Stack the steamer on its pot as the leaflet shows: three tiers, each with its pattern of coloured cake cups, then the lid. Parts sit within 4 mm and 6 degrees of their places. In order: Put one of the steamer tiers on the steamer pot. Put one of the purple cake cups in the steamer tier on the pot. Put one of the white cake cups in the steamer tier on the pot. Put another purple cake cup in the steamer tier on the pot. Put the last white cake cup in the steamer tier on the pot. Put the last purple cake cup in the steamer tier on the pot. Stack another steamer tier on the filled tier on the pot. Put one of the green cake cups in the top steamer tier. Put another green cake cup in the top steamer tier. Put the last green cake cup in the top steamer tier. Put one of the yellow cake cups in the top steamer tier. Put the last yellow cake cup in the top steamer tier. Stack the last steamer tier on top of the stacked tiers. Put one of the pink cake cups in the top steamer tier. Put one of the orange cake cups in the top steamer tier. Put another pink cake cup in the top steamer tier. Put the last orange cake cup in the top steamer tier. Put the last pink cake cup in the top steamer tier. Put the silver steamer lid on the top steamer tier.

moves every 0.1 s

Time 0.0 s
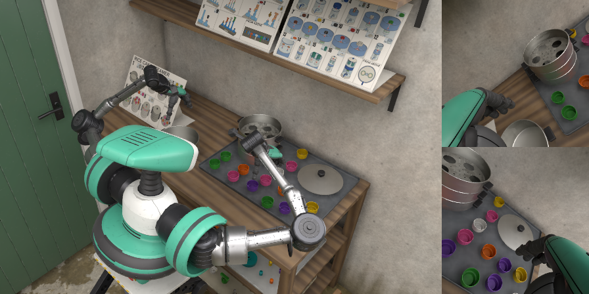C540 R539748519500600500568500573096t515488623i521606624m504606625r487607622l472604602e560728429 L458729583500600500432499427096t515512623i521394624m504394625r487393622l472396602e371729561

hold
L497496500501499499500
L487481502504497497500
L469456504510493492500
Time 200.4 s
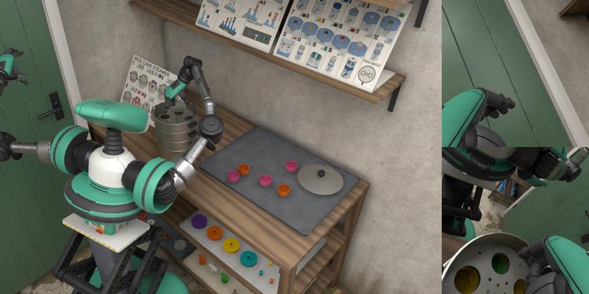C540 R449748618503599511411507454071t515488623i515604624m506544579r490540566l479539560e490732556 L306689600509563577520575437096t515512623i521394624m504394625r487393622l472396602e279756560

Rm500499495
Ri500502499m500500495
hold
hold
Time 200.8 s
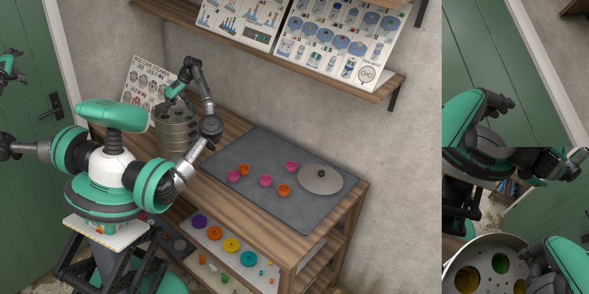C540 R449748618503599511411507454069t515488623i515601625m506544574r490540566l479539560e490732556 L306689600509563577520575437096t515512623i521394624m504394625r487393622l472396602e279756560

hold
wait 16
R514492496500506500500t501507501i500498500
R529485491501513500500t501513501i500493500
R541483485501517501500t500515501i500490500
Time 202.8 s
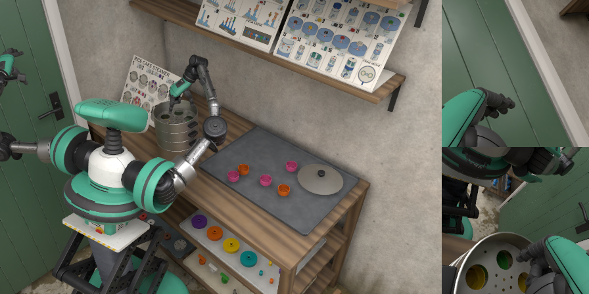C540 R456744616504599512406508465056t516498624i515595626m506544574r490540566l479539560e494731552 L306689600509563577520575437096t515512623i521394624m504394625r487393622l472396602e279756560

R546486481501518501500t500513500e532499468
R547492479501519501500t500506500i500492499e532501465
R547499479501519501500t500504500i500496500e531504463
R547506480501519501500t500503500i500499500
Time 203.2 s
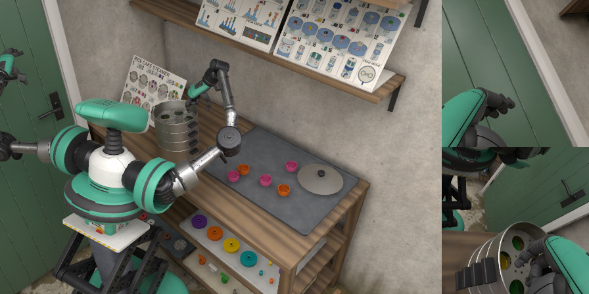C540 R476742608505599512400506492043t515508624i515586625m506544574r490540566l479539560e507732538 L306689600509563577520575437096t515512623i521394624m504394625r487393622l472396602e279756560

R548511481501519501500t500507500i500496500m500500499r500500499l500500499
R548514484501519500500t499500500i500499500m500499500r500500501l500501500
R547517486501519500500t500498500m500500501l500500501e517511465
R546520487501519500500t500497500m500500501r500500501l500500501e514510466
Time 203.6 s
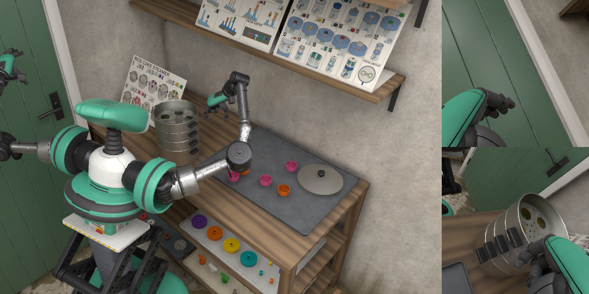C540 R497748601508599512402505520041t515509624i515585625m506543575r490540567l479539560e516737522 L306689600509563577520575437096t515512623i521394624m504394625r487393622l472396602e279756560

R546521489502519500500
R545523491502519500500
R545525493501519500500
R545525495501519500500
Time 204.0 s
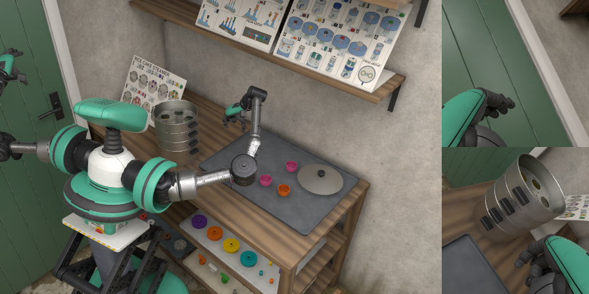C540 R516758598510599512412504547041t515508624i515585625m506543575r490540567l479539560e520742510 L306689600509563577520575437096t515512623i521394624m504394625r487393622l472396602e279756560

R545525496502519499500
R544526496502519499500
R544526496502519499500
R544527497502519499500e502505486
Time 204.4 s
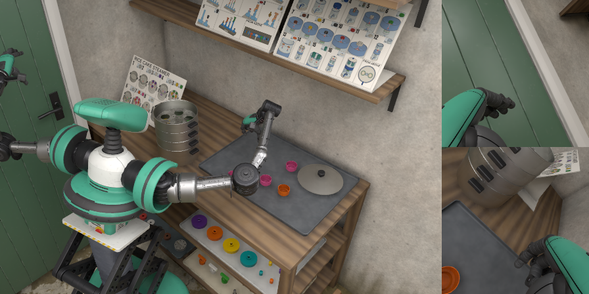C540 R535769596514598511428502569041t515508624i515585625m506543575r490540567l479539560e521747503 L306689600509563577520575437096t515512623i521394624m504394625r487393622l472396602e279756560

R544527498502519498500
R544527498501519498500
R543526498501519499500
R543528497502519499500
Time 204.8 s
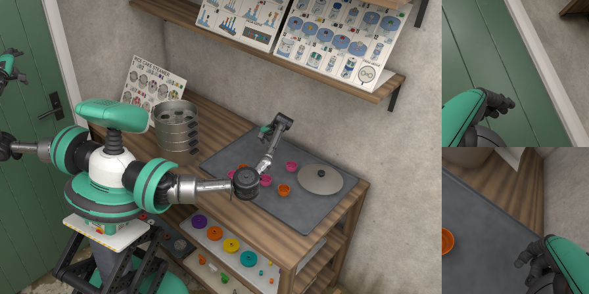C540 R554781595517598508450502587041t515508624i515585625m506543575r490540567l479539560e522750500 L306689600509563577520575437096t515512623i521394624m504394625r487393622l472396602e279756560

R543528497502519498500
R543528497501519498500
R541528496501518498500
R538527494501517498500
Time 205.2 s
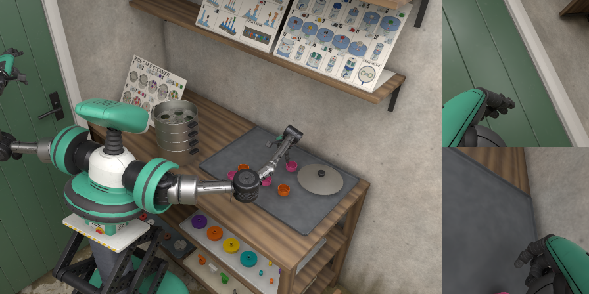C540 R572793593520598504475501597041t515508624i515585625m506543575r490540567l479539560e522753501 L306689600509563577520575437096t515512623i521394624m504394625r487393622l472396602e279756560

R532522494501515498500e499503502
R519513496501509498500
hold
L499500500
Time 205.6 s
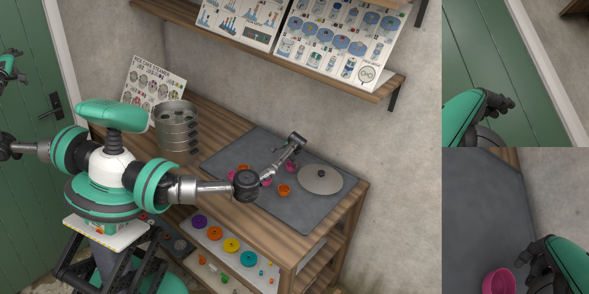C540 R579798592522597503486500599041t515508624i515585625m506543575r490540567l479539560e522754502 L306689600509563577520575437096t515512623i521394624m504394625r487393622l472396602e279756560

hold
hold
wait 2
R499499501
hold
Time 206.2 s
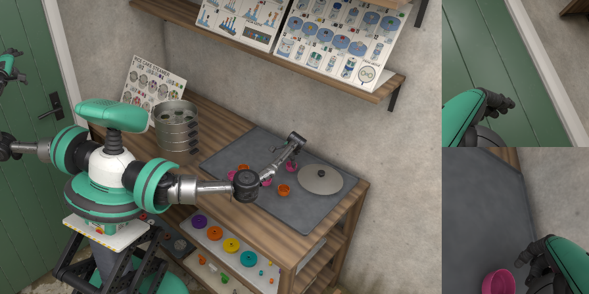C540 R579798592523597503486500599041t515508624i515585625m506543575r490540567l479539560e522754502 L306689600509563577520575437096t515512623i521394624m504394625r487393622l472396602e279756560

hold
hold
R503501504
R506502507
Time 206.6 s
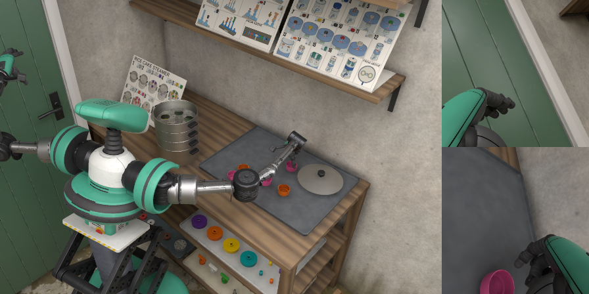C540 R580798593522597503486500599041t515508624i515585625m506543575r490540567l479539560e522754503 L306689600509563577520575437096t515512623i521394624m504394625r487393622l472396602e279756560

R504505506
R502509502
R500513499
R500515499
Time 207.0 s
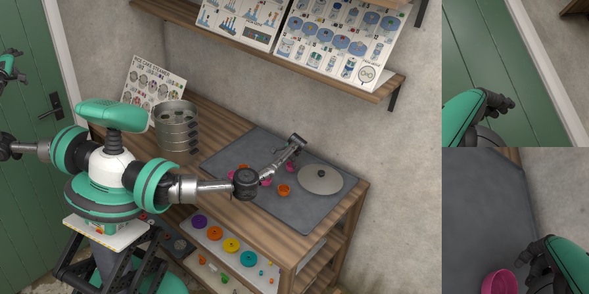C540 R580802594522597503486500599041t515508624i515585625m506543575r490540567l479539560e522755506 L306689600509563577520575437096t515512623i521394624m504394625r487393622l472396602e279756560

R500514500
R500511500
R500506500
hold
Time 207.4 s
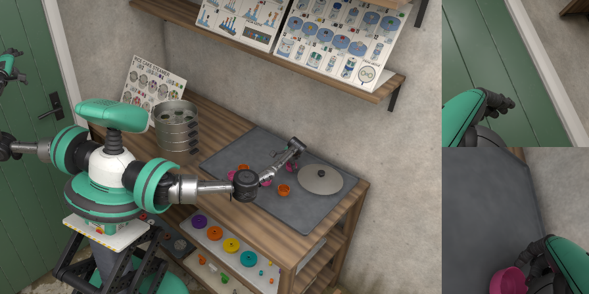C540 R581806594523597503486500599041t515508624i515585625m506543575r490540567l479539560e522757505 L306689600509563577520575437096t515512623i521394624m504394625r487393622l472396602e279756560

hold
Rt500503500i500498500
Rt500505500i500495500
Rt500505500
Rt500504500i500495500
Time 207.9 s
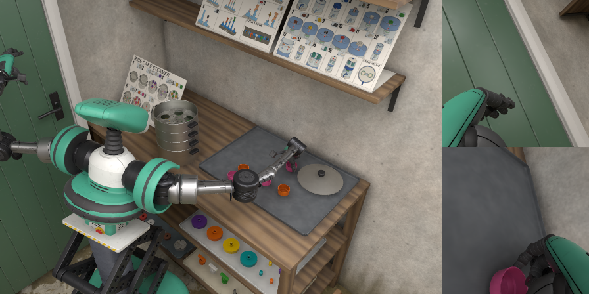C540 R581806594523597503486500599034t515513624i515581626m506543575r490540567l479539560e522757505 L306689600509563577520575437096t515512623i521394624m504394625r487393622l472396602e279756560

Rt500503500i500495500
Rt500503500i500495500
Rt500504500i500495500
Rt500504500i500495500
Rt500502500i500497500m500500499r500500499l500500499
Rt501508499i501492499m500500497r500500497l500500498
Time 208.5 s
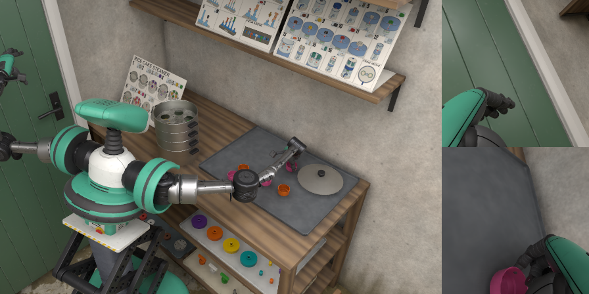C540 R581806594523597503486500599029t515516625i515576626m506543574r490540566l479539560e522757505 L306689600509563577520575437096t515512623i521394624m504394625r487393622l472396602e279756560

Rt501514498i501487497l501500497
Ri501486497m500500497r500500497
Rt501516498i502485497m500500497r500500497l501501497
Ri502486497m500500497r500500497
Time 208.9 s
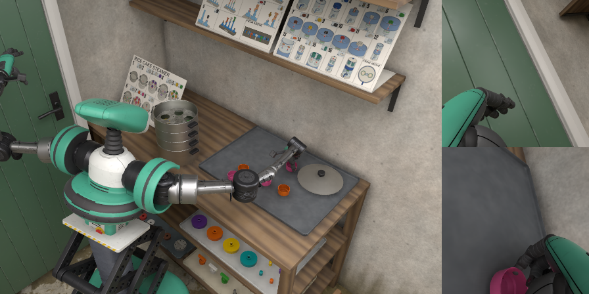C540 R581806594523597503486500599027t515517624i515574625m506544570r490540562l479539557e522757505 L306689600509563577520575437096t515512623i521394624m504394625r487393622l472396602e279756560

Rm500500497r500500497l500500498
Ri501485497m500500497r500500497l500500498
hold
R500498500m500500497r500501497l500501498
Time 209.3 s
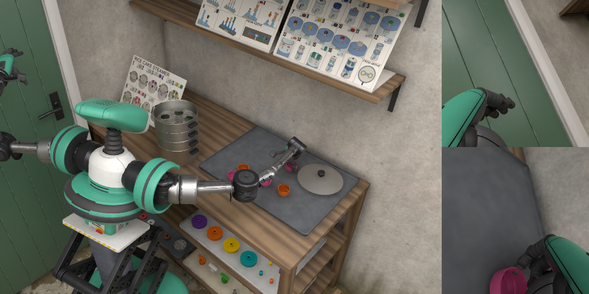C540 R581806594523597503486500599026t515518625i515574625m506544567r490540559l479540554e522757505 L306689600509563577520575437096t515512623i521394624m504394625r487393622l472396602e279756560

R500489500
R499477500
R493465502m500501498r499501499l500501498
R485459506
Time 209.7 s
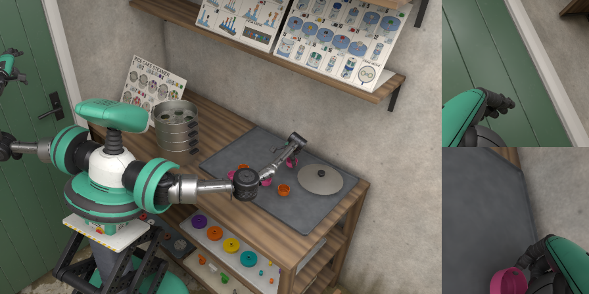C540 R579798594522597503486500599026t515518625i515574625m506544564r490541557l478541552e522755505 L306689600509563577520575437096t515512623i521394624m504394625r487393622l472396602e279756560

R474460510e500484492
R464465513r500502499
R458470514
R456473515500501501500
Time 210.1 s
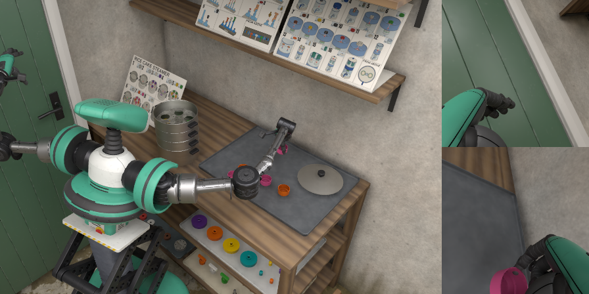C540 R565783599523597503486500599027t515518625i515574625m506545563r490543556l478542551e522749501 L306689600509563577520575437096t515512623i521394624m504394625r487393622l472396602e279756560

R456473515
R455473514
R454473514500500500500e499489503
R454473513500501500500e498486504
